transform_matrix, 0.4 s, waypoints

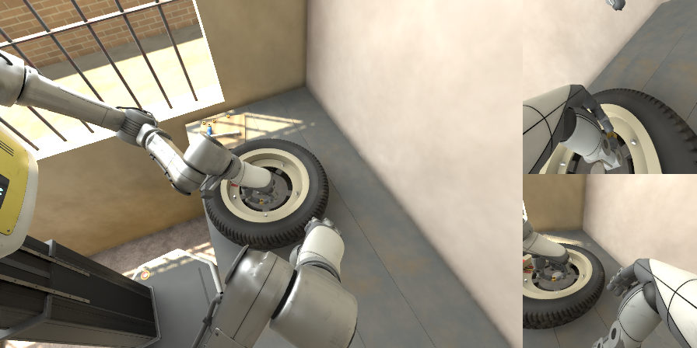R 568 -289 255, -17 30 -94, 87 50 0, 80, tips 11 2 134, 25 99 135, 7 99 135, -11 100 131. L 559 -79 133, 0 2 -100, -89 45 1, 1, tips 18 -38 122, 19 -62 124, 7 -48 70, -11 -45 62. Base. Camera 481 -449 768, 15 58 -80, 91 -40 -12
right matrix: -0.468 0.867 -0.169 0.568 0.815 0.498 0.297 -0.289 0.342 0.001 -0.940 0.255; gripper: 0.080; thumb: 0.011 0.002 0.134; index: 0.025 0.099 0.135; middle: 0.007 0.099 0.135; ring: -0.011 0.100 0.131
left matrix: -0.450 -0.893 0.002 0.559 -0.893 0.450 0.017 -0.079 -0.016 0.006 -1.000 0.133; gripper: 0.001; thumb: 0.018 -0.038 0.122; index: 0.019 -0.062 0.124; middle: 0.007 -0.048 0.070; ring: -0.011 -0.045 0.062
base: 0.000 0.000 0.000

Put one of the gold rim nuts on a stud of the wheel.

right matrix: -0.468 0.867 -0.169 0.567 0.815 0.498 0.297 -0.289 0.342 0.001 -0.940 0.256; thumb: 0.011 0.003 0.134
left matrix: -0.464 -0.886 -0.004 0.557 -0.886 0.464 0.003 -0.092 -0.001 0.005 -1.000 0.095; gripper: 0.000; thumb: 0.018 -0.042 0.121; index: 0.020 -0.057 0.122
base: 0.000 0.000 -0.001
